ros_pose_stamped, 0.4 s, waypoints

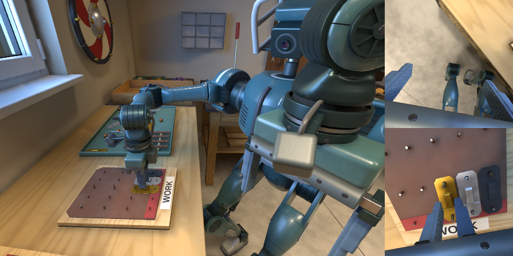R 478 -118 54, 0 0 -100, -59 -81 0, 19. L 415 243 250, 0 0 -100, 0 -100 0, 110. Base. Camera 613 307 455, -52 -72 -46, -82 58 2
right_pose: {position: {x: 0.4779, y: -0.1181, z: 0.0542}, orientation: {x: -0.950, y: 0.312, z: 0.002, w: 0.001}}
right_gripper: {position: 0.0187}
left_pose: {position: {x: 0.4148, y: 0.2429, z: 0.2503}, orientation: {x: 1.000, y: 0.000, z: 0.000, w: 0.000}}
left_gripper: {position: 0.1100}
base: {forward: 0.0000, left: 0.0000, turn_left: 0.000}

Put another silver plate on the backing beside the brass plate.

right_pose: {position: {x: 0.4496, y: -0.1718, z: 0.0886}, orientation: {x: -0.952, y: 0.308, z: 0.002, w: 0.001}}
left_pose: {position: {x: 0.4147, y: 0.2429, z: 0.2503}, orientation: {x: 1.000, y: 0.001, z: 0.000, w: 0.001}}
base: {forward: -0.0001, left: -0.0001, turn_left: 0.000}
